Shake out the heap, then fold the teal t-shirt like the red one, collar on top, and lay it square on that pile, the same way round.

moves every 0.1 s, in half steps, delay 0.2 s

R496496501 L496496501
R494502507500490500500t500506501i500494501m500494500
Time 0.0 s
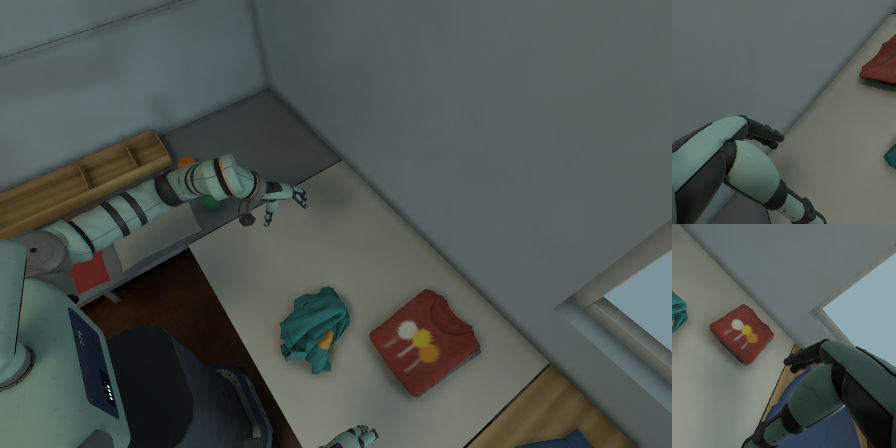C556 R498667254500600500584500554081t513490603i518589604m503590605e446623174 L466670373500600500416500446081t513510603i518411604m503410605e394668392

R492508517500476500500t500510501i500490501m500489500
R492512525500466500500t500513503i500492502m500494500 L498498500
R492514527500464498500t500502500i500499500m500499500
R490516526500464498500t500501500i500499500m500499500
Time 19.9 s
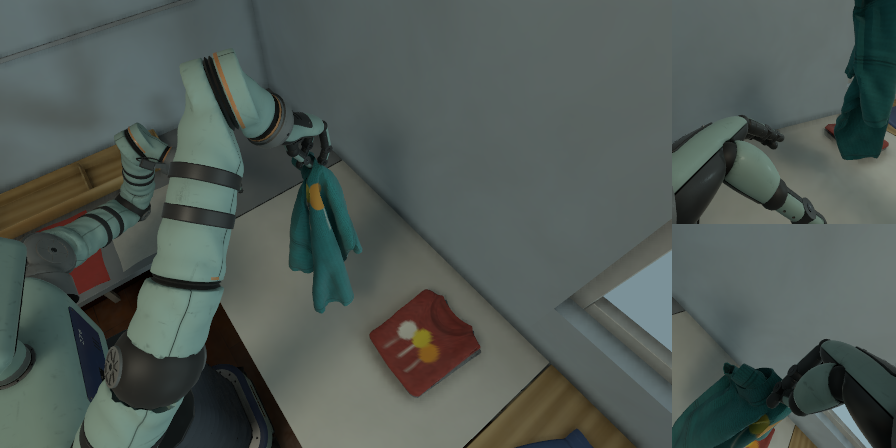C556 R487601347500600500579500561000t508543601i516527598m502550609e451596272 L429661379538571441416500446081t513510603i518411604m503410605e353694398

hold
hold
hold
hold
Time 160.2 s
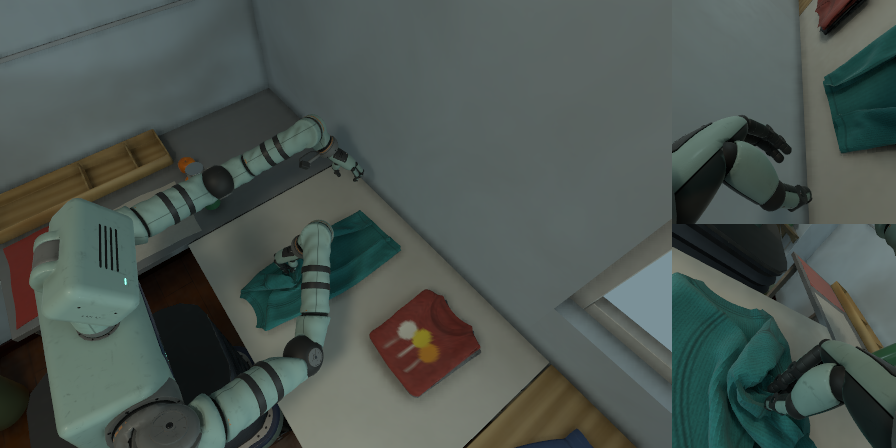C556 R459736370500600499400500510000t512530606i519542605m503540607e476706300 L503707434506598520405500530040t513487605i518434605m504435605e414683410

Rt501512496i498494497m501495497
Rt502518493i498489495m501493496
Rt503521491i498486494m501491495
hold
Rt502521492
hold
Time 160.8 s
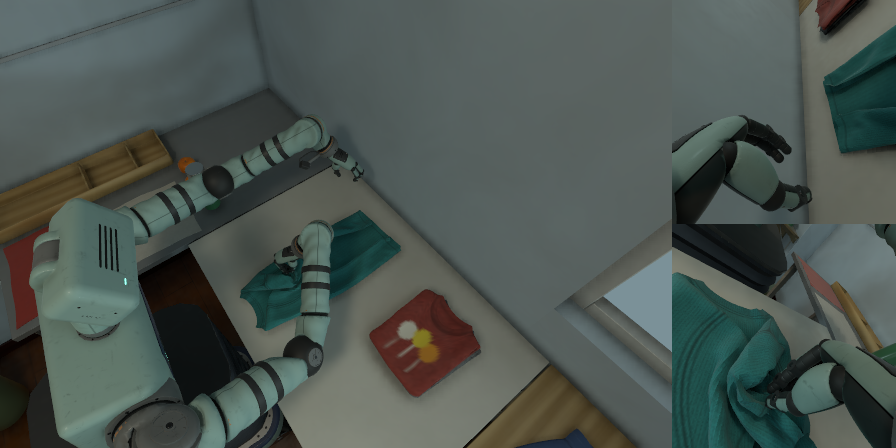C556 R459736370500600499400500510000t513531605i519541605m505540606e476706300 L503707434506598520405500530040t513487605i518434605m504435605e414683410

hold
R497482497500510500500
R494466499500518500500
R494462499502522500500
R496464499502522500500
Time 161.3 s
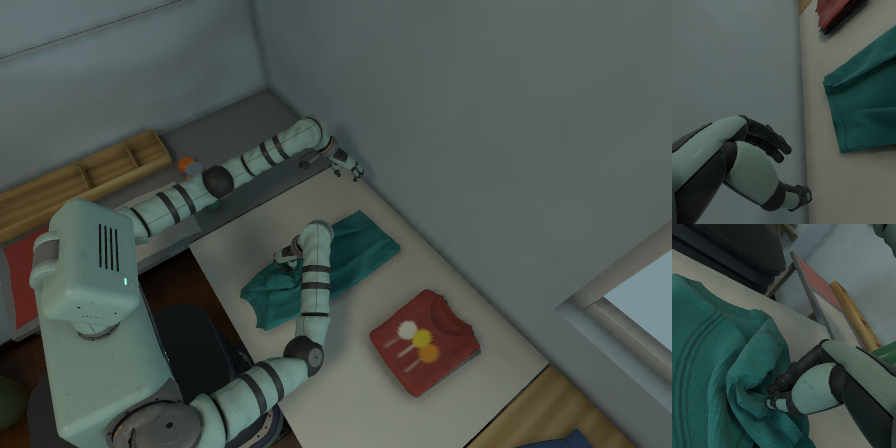C556 R459734370500600499401500515000t512531606i518541605m505540606e477706299 L503707434506598520405500530040t513487605i518434605m504435605e414683410

R498476500500512500500
R499490498500504500500
hold
hold
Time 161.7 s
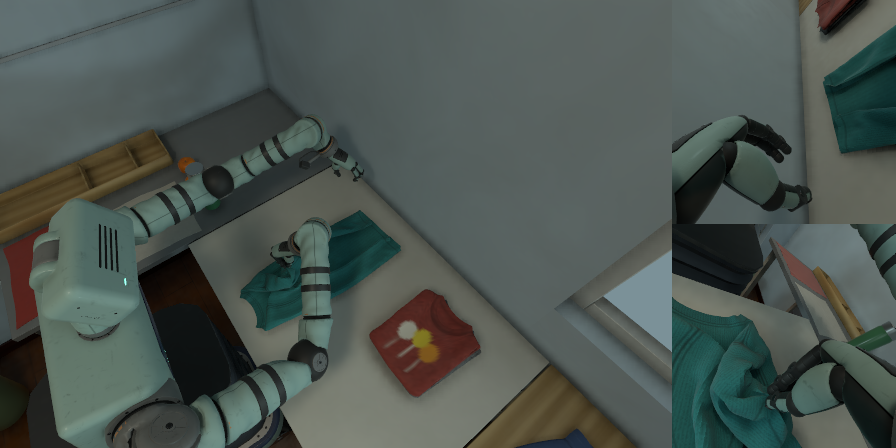C556 R458728370500600500404500526000t512531606i518541605m505540606e479705297 L503707434506598520405500530040t513487605i518434605m504435605e414683410

R495488503501512502500
R490478508501526504500e510494492
R488474507503530505500e513494489
R488474507503530505500
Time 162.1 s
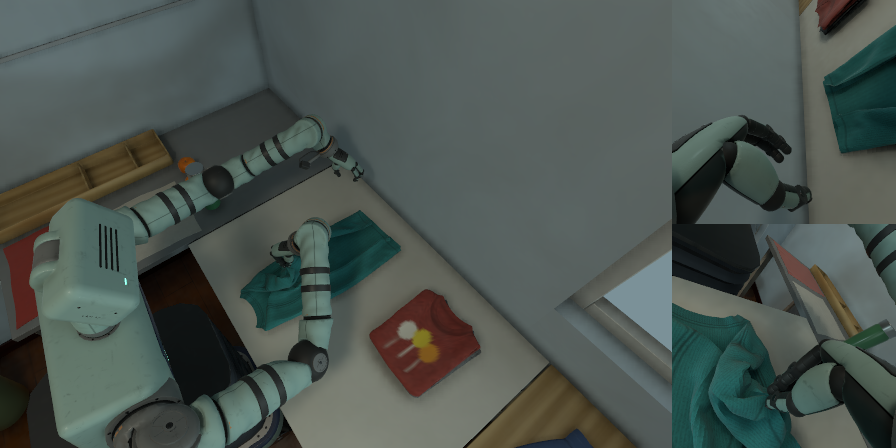C556 R457727371499600500406499533000t512531606i518541605m505540606e480705296 L503707434506598520405500530040t513487605i518434605m504435605e414683410

R488476507503530505500
R487476509505530505500
R487476509505530505500
R486478509503530505500
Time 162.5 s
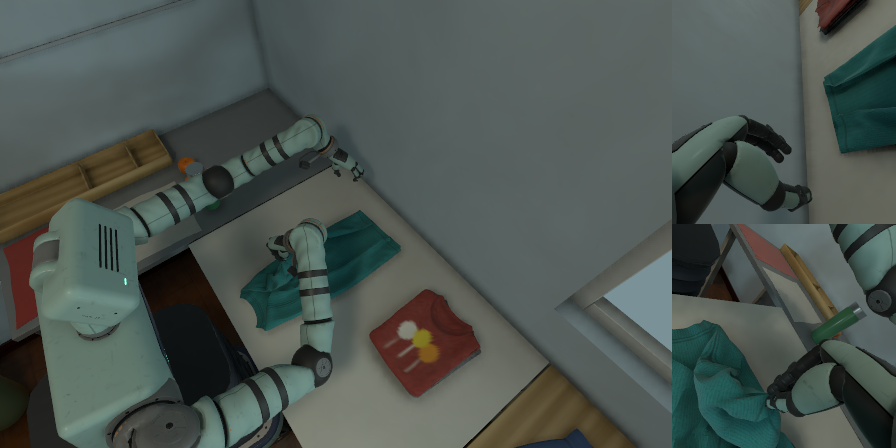C556 R455722373496600503416495554000t512531606i518541605m505540606e481705294 L503707434506598520405500530040t513487605i518434605m504435605e414683410

R486482509503530505500
R488484507503530503500
R487486509504530501500
R486488509504530501500
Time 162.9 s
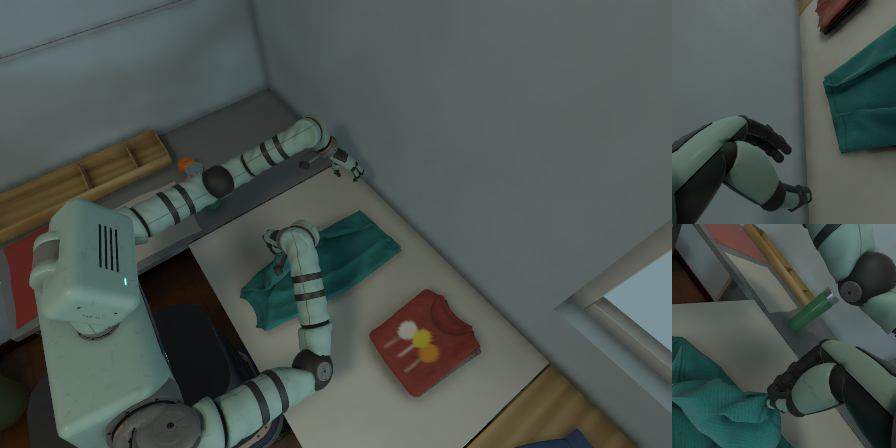C556 R452718376494600506429491570000t512531606i518541605m505540606e481706293 L503707434506598520405500530040t513487605i518434605m504435605e414683410

R486490509505530503500e489514502
R485490511505530503500e489514504
R483488510504530501500e490508506
R483488510504530501500
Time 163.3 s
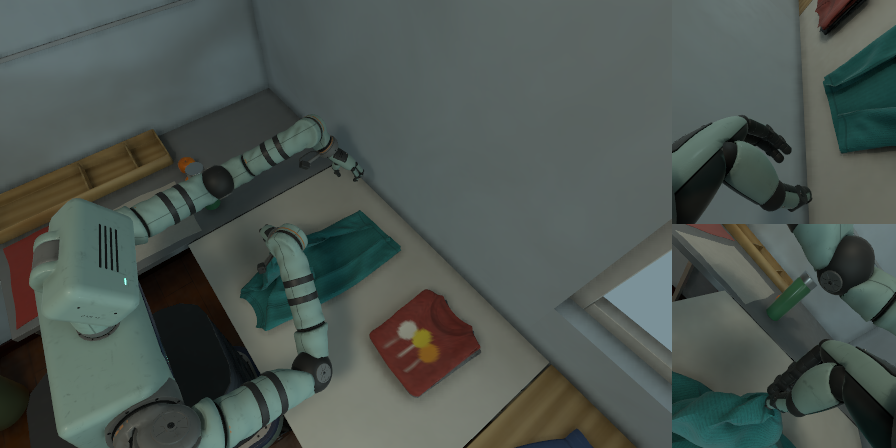C556 R449716379494599511450487586000t513531606i518541605m505540606e480709293 L503707434506598520405500530040t513487605i518434605m504435605e414683410

R485488511504530501500
R486490509504530501500
R484488508504530501500e498492510
R486488509503528503500e506482510
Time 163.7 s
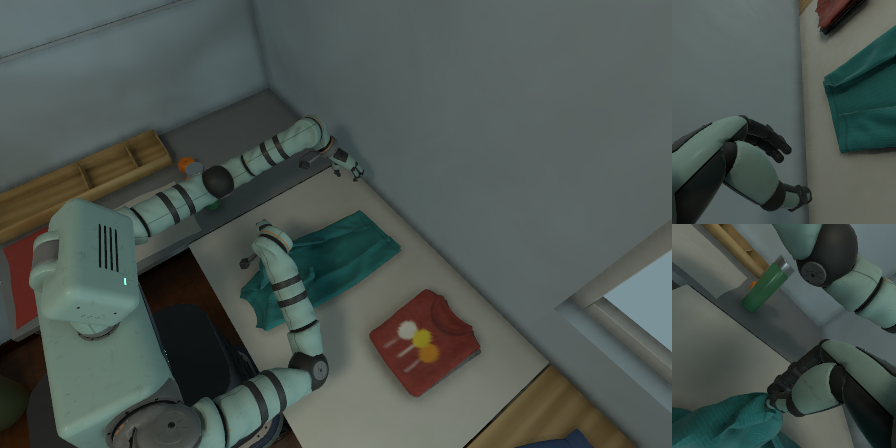C556 R446714382496599515471485595000t513531606i518541605m505540606e478709295 L503707434506598520405500530040t513487605i518434605m504435605e414683410

R490492506504516501500e507486506
hold
R499496498500500500500
hold
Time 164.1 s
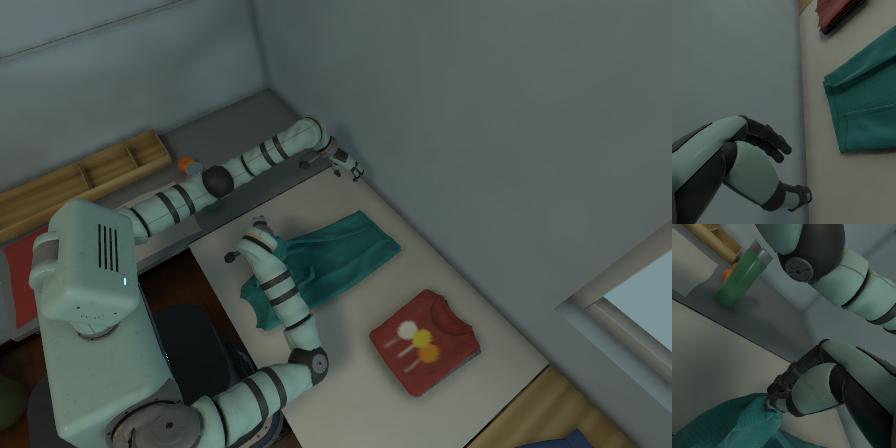C556 R443713384498598518487482598000t513531606i518541605m505540606e479706296 L503707434506598520405500530040t513487605i518434605m504435605e414683410

hold
R491500504506496501500
R483502512514494503500
R480500516516492502500e495512495
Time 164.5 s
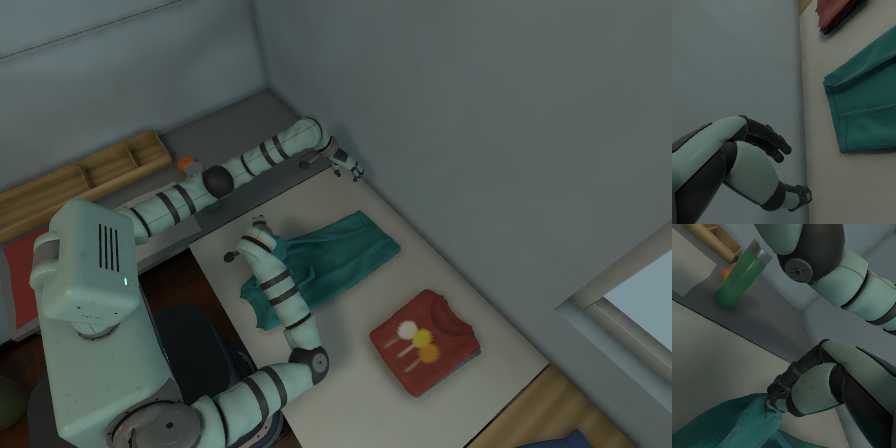C556 R443713385497598519486481597000t513531606i518541605m505540606e479707296 L503707434506598520405500530040t513487605i518434605m504435605e414683410

R480500516516492502500e503500495
R480502514516492504500e498508493
R480504514516492504500e491518496
R480508514514492503500e497510495
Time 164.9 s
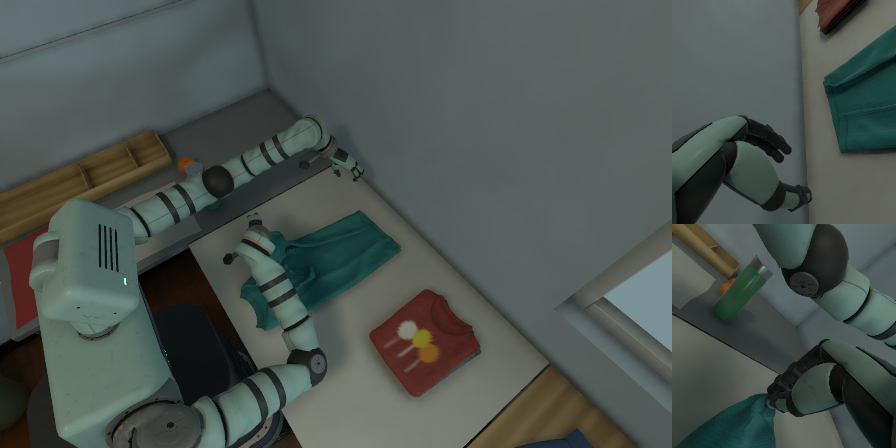C556 R438714389494595530481469593000t513531606i518541605m505540606e478709295 L503707434506598520405500530040t513487605i518434605m504435605e414683409

R482510514514494503500e503500495
R483510512514494503500
R483512512512492503500
R483514512512492503500
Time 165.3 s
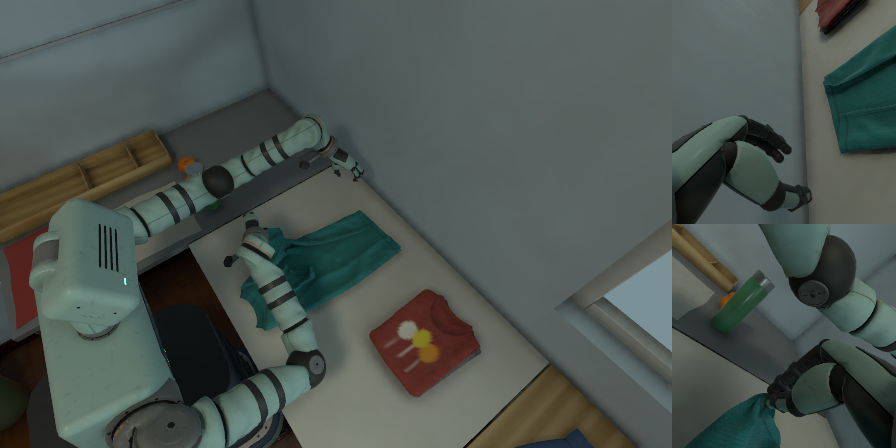C556 R434716393490592539477460589000t513531606i518541605m505540606e477711295 L503707434506598520405500530040t513487605i518434605m504435605e414683409

R485512511512494503500
R490504506
R494500499502498500500
R499498498
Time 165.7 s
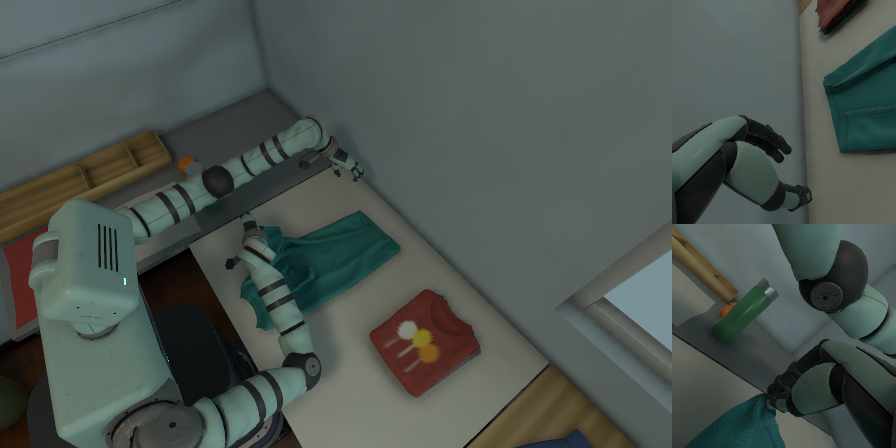C556 R431719396486588545474453584000t513531606i518541605m505540606e474714294 L503707434506598520405500530040t513487605i518434605m504435605e414683409

hold
hold
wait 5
R508484485494504499500
R517474473488506497500
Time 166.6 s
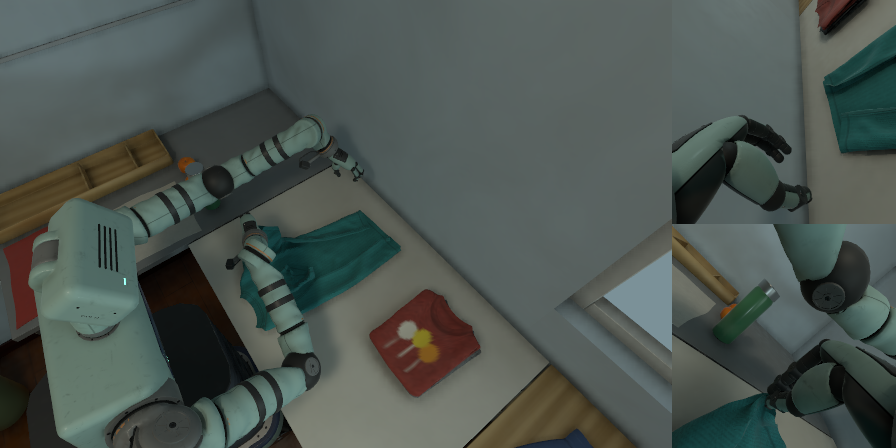C556 R431719396486588545473453584000t513531606i518541605m505540606e474714294 L503707434506598520405500530040t513487605i518434605m504435605e414683409

R518470467488506497500
R520472468488506497500
R522478466486508497500
R522484466486508497500
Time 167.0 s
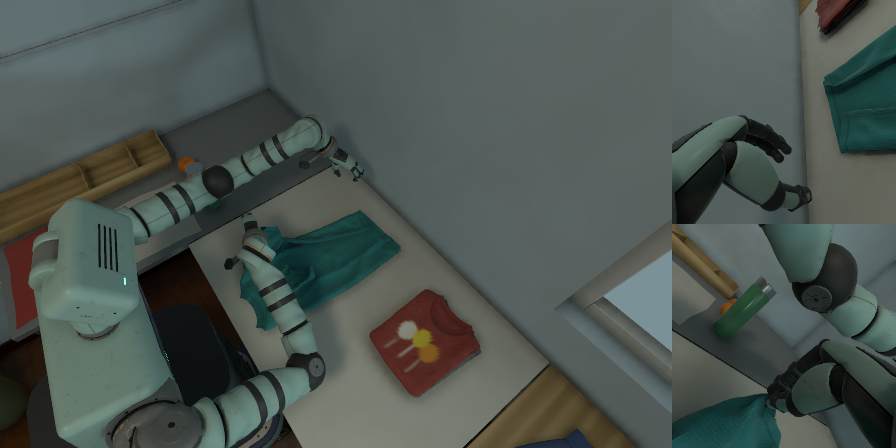C556 R435715391489592539476460588000t513531606i518541605m505540606e479709293 L503707434506598520405500530040t513487605i518434605m504435605e414683409

R523488464486510497500
R523488464486510497500
R523490464488510497500
R523496462488510497500
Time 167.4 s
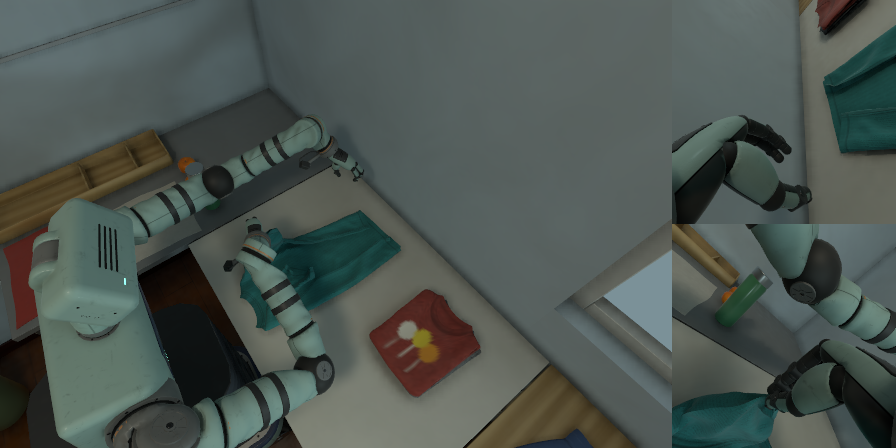C556 R440712383494595530482470594000t513531606i518541605m505540606e484704290 L503707434506598520405500530040t513487605i518434605m504435605e414683409

R523500462490510498500
R523504464492510500500
R523506464494512501500
R525508465494512499500
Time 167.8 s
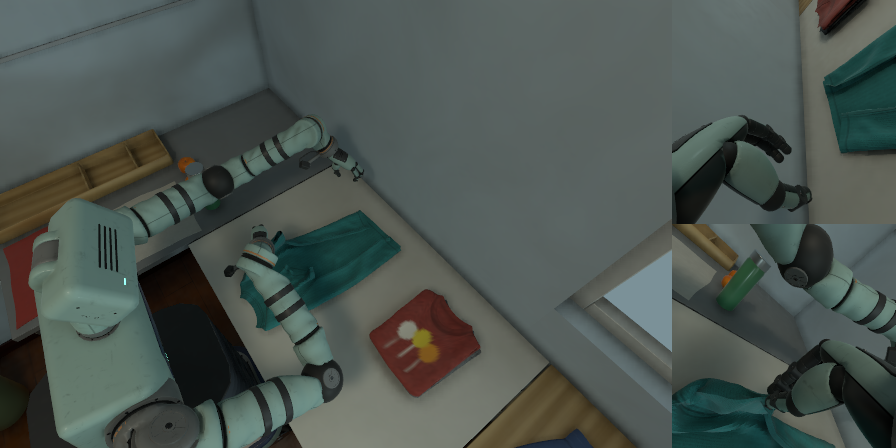C556 R446712375497597523489477597000t513531606i518541605m505540606e488702285 L503707434506598520405500530040t513487605i518434605m504435605e414683409

R523510464494512499500
R521514464494512501500
R521518466494512501500
R520522470494512499500
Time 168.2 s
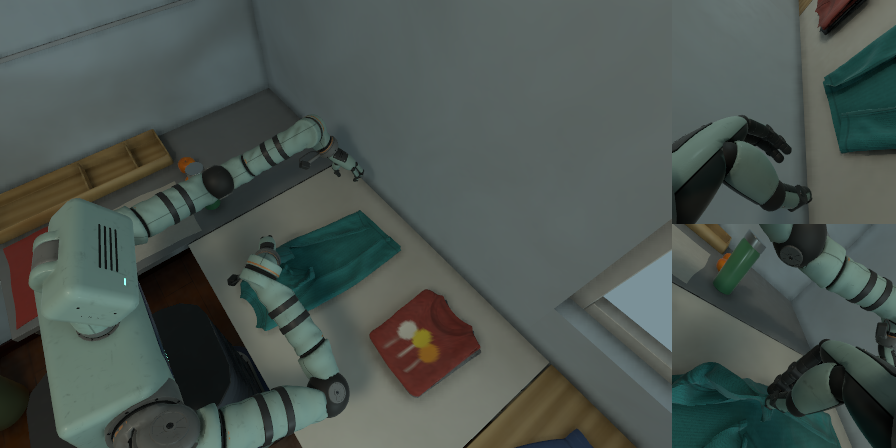C556 R451715368500598519498481598000t513531606i518541605m505540606e491702278 L503707434506598520405500530040t513487605i518434605m504435605e414683409

R517524471496512499500
R515526471496512501500
R515528473496512499500
R515530473498514500500
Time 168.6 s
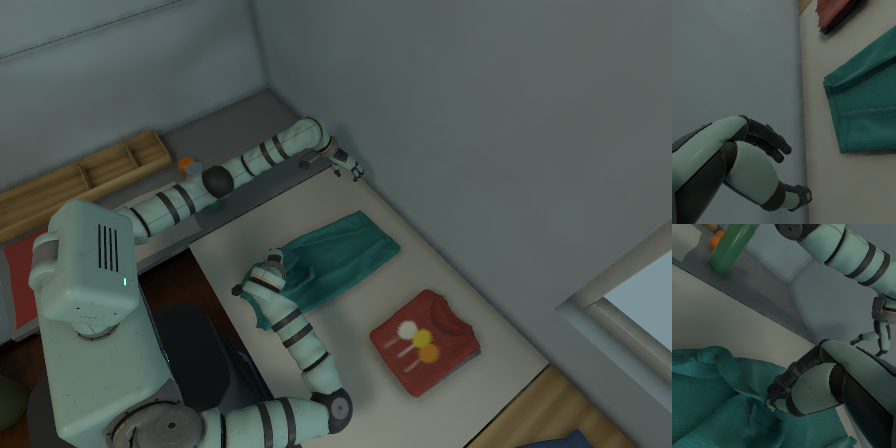C556 R456720361501599515507485599000t513531606i518541605m505540606e491705271 L503707434506598520405500530040t513487605i518434605m504435605e414683409

R512532476500512500500
R511534478498510500500
R511534480498510500500
R509532481500510500500e486530474
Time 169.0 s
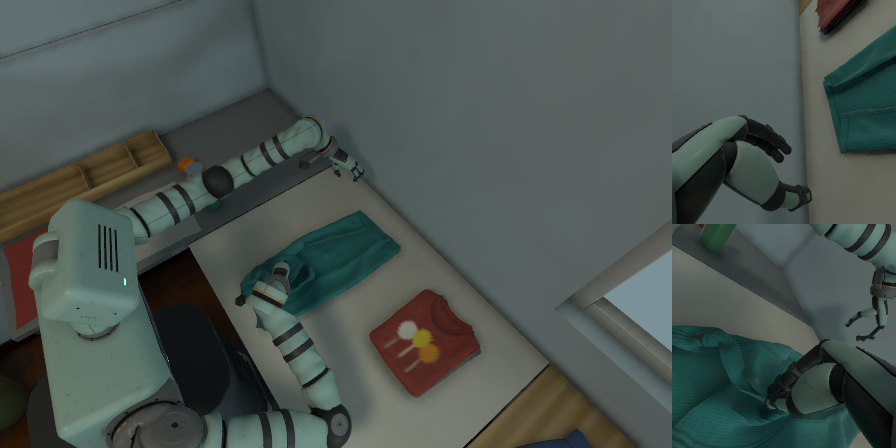C556 R459728355502599514516486598000t513531606i518541605m505540606e490710264 L503707434506598520405500530040t513487605i518434605m504435605e414683409

R505518487
hold
hold
R498498500
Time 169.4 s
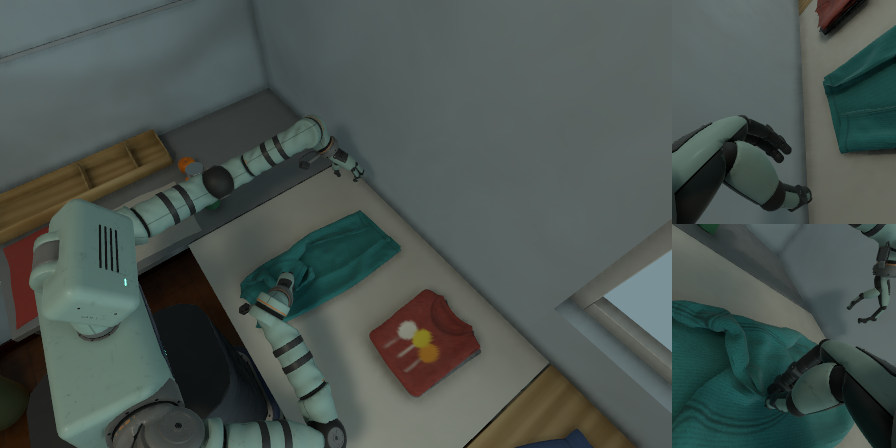C556 R461734352503599513521486597000t513531606i518541605m505540606e488714260 L503707434506598520405500530040t513487605i518434605m504435605e414683410

hold
hold
R504498493500504500500
R512498486500506500500
R514498483500506498500
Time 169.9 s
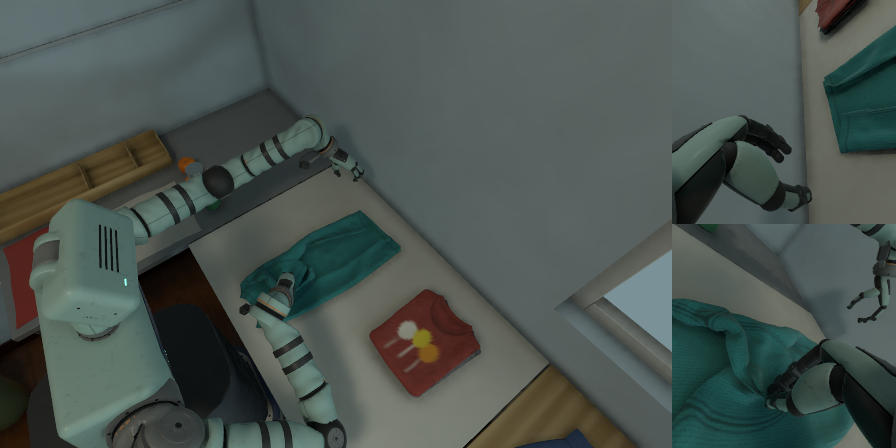C556 R462734352503599513522486597000t513531606i518541605m505540606e488714260 L503707434506598520405500530040t513487605i518434605m504435605e414683410

R512500484500504500500
R512500484500504500500
R512500484500506500500
R512500484500506500500
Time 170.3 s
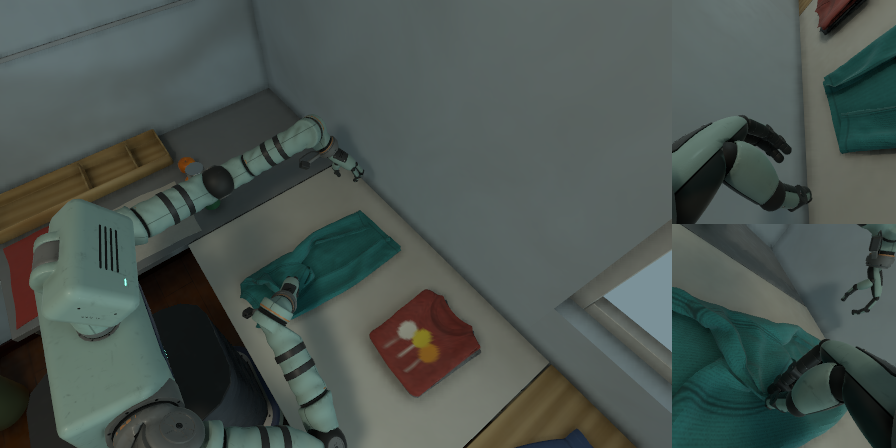C556 R465735349504599513526486596000t513531606i518541605m505540606e488714256 L503707434506598520405500530040t513487605i518434605m504435605e414683410

R512498484500506500500
R507498489
hold
hold
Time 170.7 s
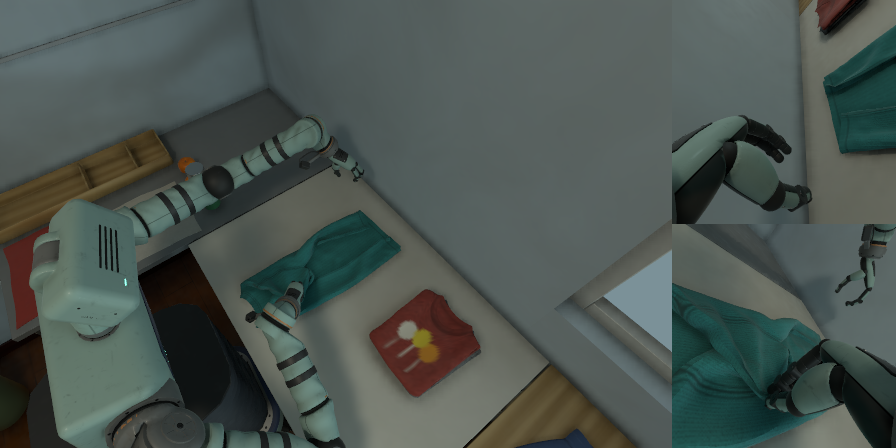C556 R468735346504599513530486594000t513531606i518541605m505540606e488714252 L503707434506598520405500530040t513487605i518434605m504435605e414683410

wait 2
Rt502521492i498488495m499493496
Rt501512495i499496498m498500498
Rt500495499i500512501m499516501
Rt500483499i498523501m499523500
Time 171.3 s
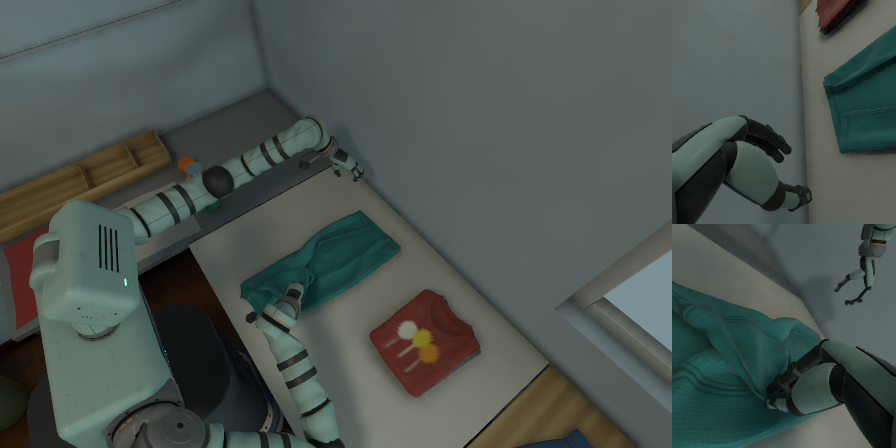C556 R468735346504599513530486595000t513531605i520541605m504540606e488714252 L503707434506598520405500530040t513487605i518434605m504435605e414683410

Rt501480500i499523500m500520500
Rt500485500i499516499m500514499
Rt500494500m500506499
hold
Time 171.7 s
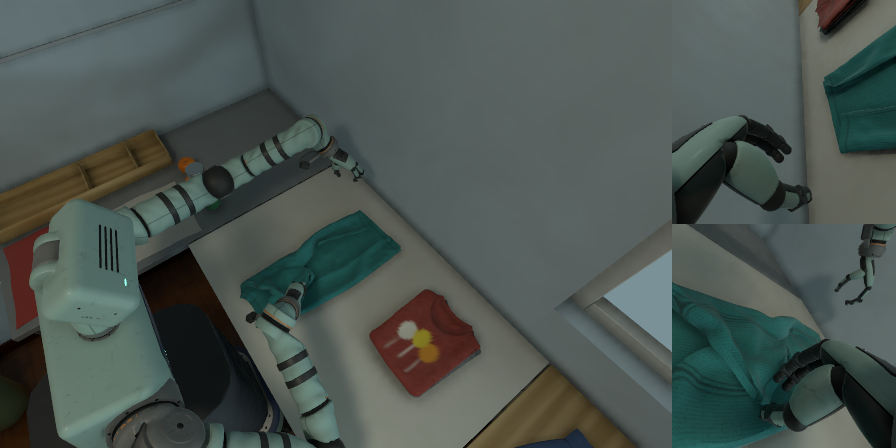C556 R468735346504599513530486595036t513515605i518563606m503563606e488714252 L503707434506598520405500530040t513487605i518434605m504435605e414683410

hold
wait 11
R502468500498494500500
R505442505496488501500
R507442514494484501500
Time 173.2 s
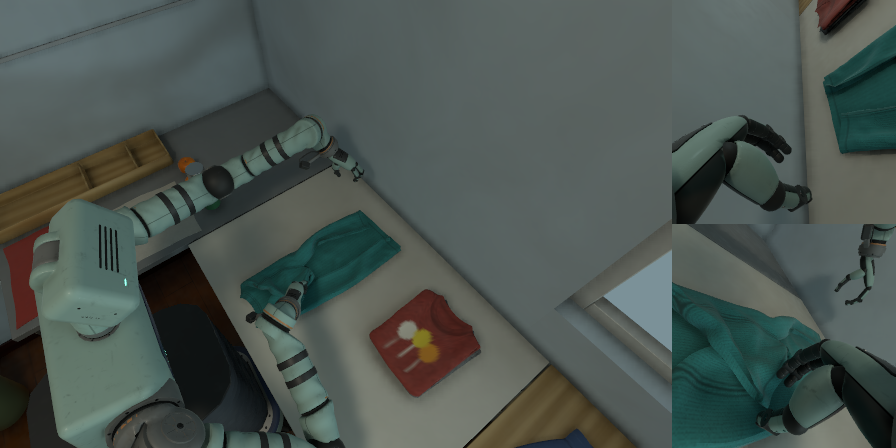C556 R468734346504599513529487595040t513513605i518566605m503565605e490712253 L503707434506598520405500530040t513487605i518434605m504435605e414683410

R512450526494480501500
R517462541496476501500
R520474552498470501500
R524480555498468500500
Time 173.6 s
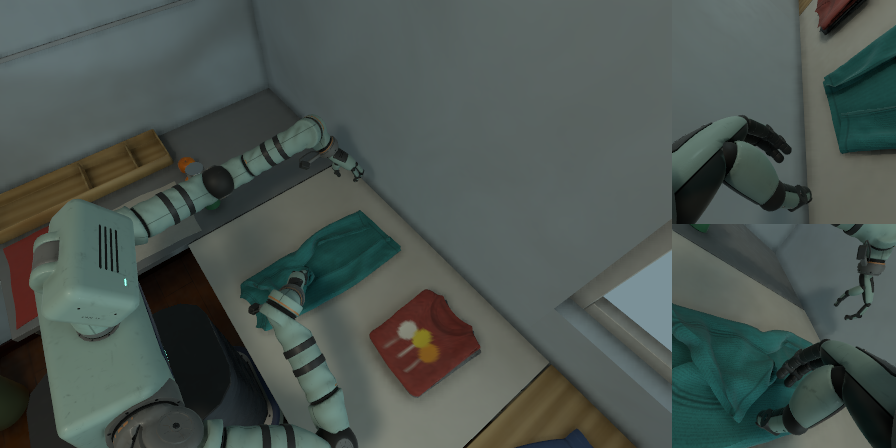C556 R470723350502600509516491598040t513513605i518566605m503565605e495702260 L503707434506598520405500530040t513487605i518434605m504435605e414683410

R523480557498470500500
R523482557498470500500
R521486557498470500500
R521490558499474498500
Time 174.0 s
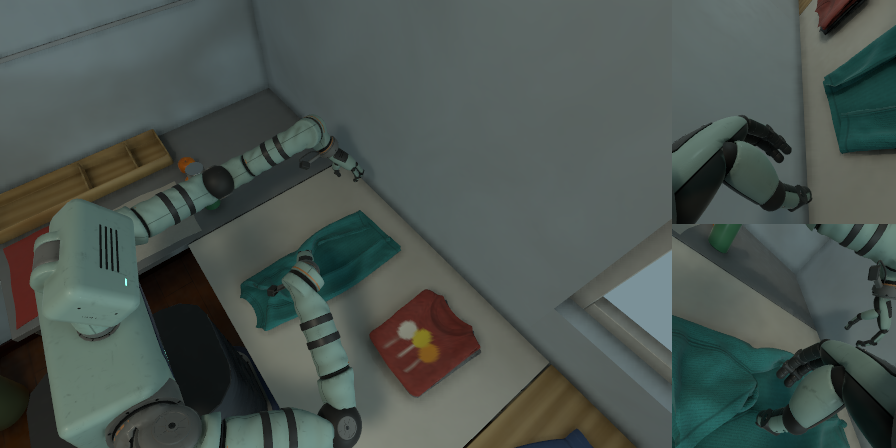C556 R476719363500600506492494599040t513513605i518566605m503565605e495697270 L503707434506598520405500530040t513487605i518434605m504435605e414683410

R520494560499476496500
R517500560499476494500
R517504560499478494500
R517506560499480494500
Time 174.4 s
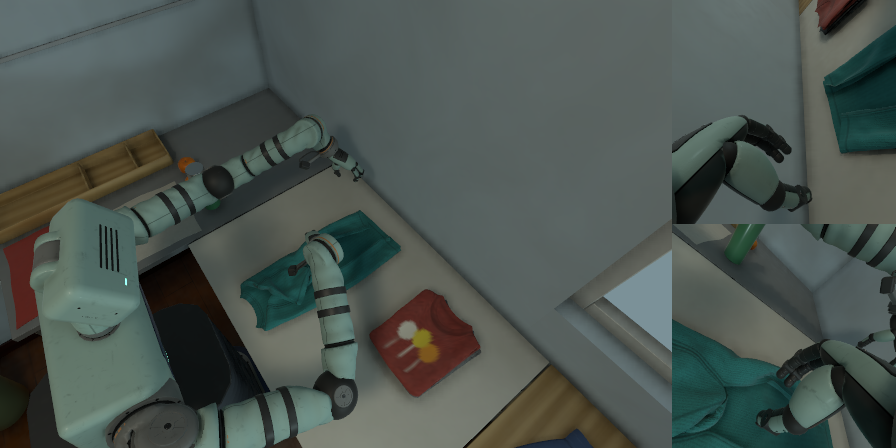C556 R481718377500600504472496596040t513513605i518566605m503565605e492693284 L503707434506598520405500530040t513487605i518434605m504435605e414683410

R517506560500480492500
R517506560500478492500
R514506555500480492500
R507504532499488494500
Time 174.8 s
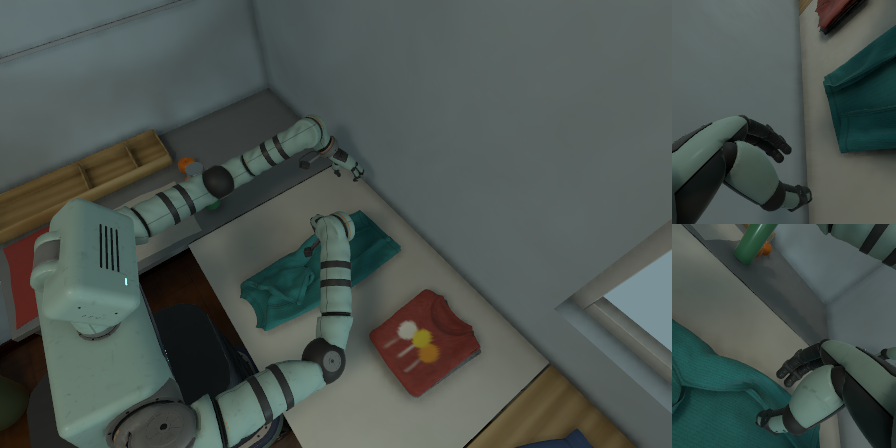C556 R485720391503600503456499590040t513513605i518566605m503565605e484688301 L503707434506598520405500530040t513487605i518434605m504435605e414683410

hold
hold
hold
hold
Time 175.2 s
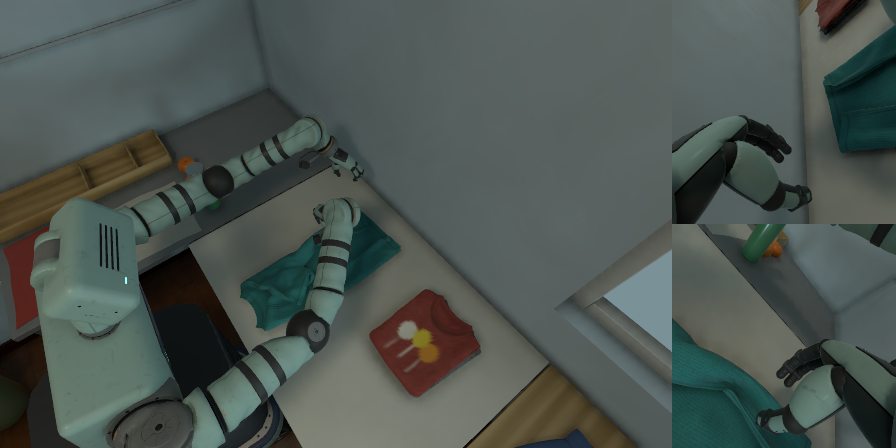C556 R486721397506600503449500586040t513513605i518566605m503565605e480686307 L503707434506598520405500530040t513487605i518434605m504435605e414683410

R497512497500502500500t500504500i500497500m500497500
R493526496500504500500t500505500i500495500m500495500
R493532496i500495500
R493532496500502502500t500506499m500499500
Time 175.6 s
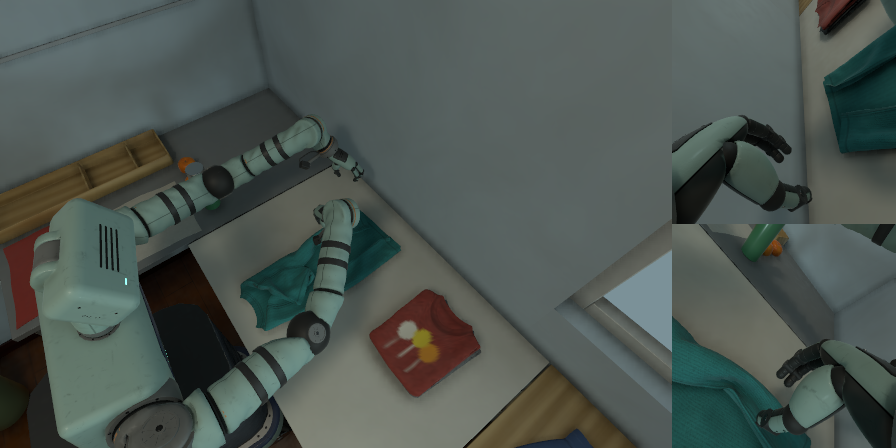C556 R486723397506600503450501586037t513515605i518564605m503564605e480688306 L503707434506598520405500530040t513487605i518434605m504435605e414683410

R493530496500504502500t500501500m500499500
R493530496
R493530496
R495532497
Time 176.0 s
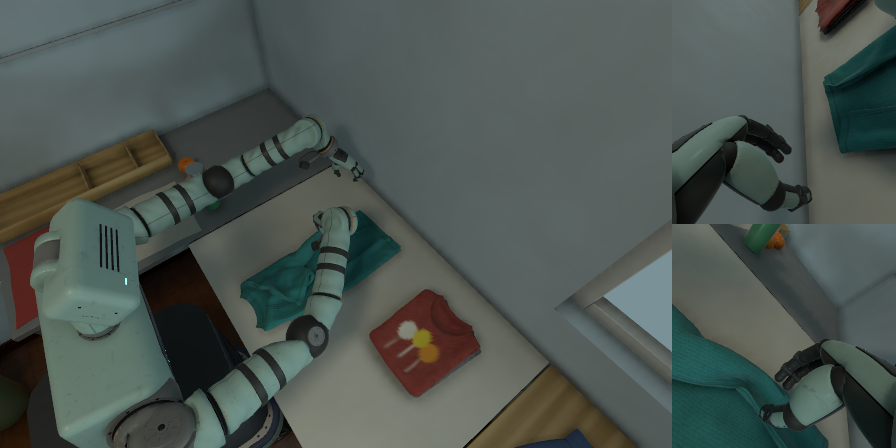C556 R485731397505600502452500588029t513519605i518560605m503561605e479692306 L503707434506598520405500530040t513487605i518434605m504435605e414683410

R497530495
R497528495
R497516495
hold
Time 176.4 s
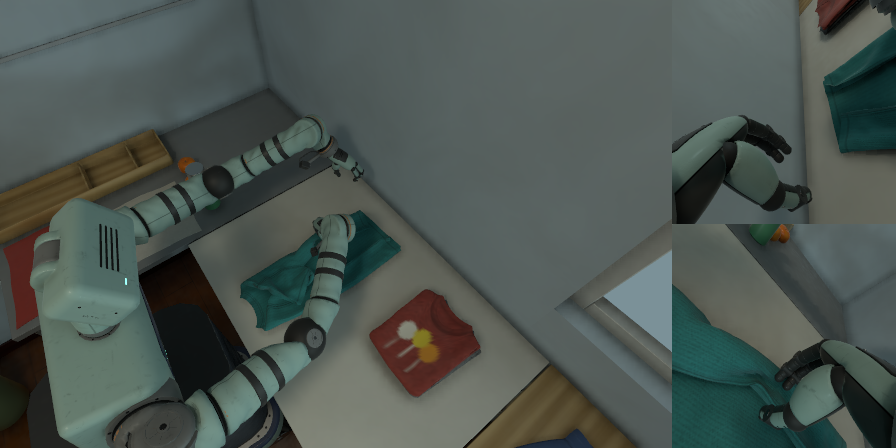C556 R484738397505600502452500588029t513518605i518560605m503560605e477695306 L503707434506598520405500530040t513487605i518434605m504435605e414683410

hold
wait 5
Rt500506500i500495500m500495500
hold
Rt500506500i500495500m500495500
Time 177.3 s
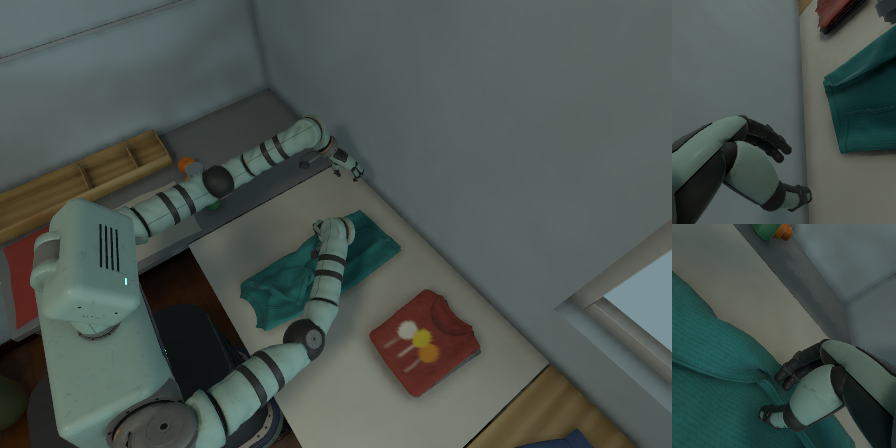C556 R484740397505600502452500588027t513519605i518559605m503559605e477696306 L503707434506598520405500530040t513487605i518434605m504435605e414683410

Rt500505500i500495500m500495500
Rt500505500i500495500m500495500
Rt500505500i500495500m500495500
Rt500506500i500494500m500494500
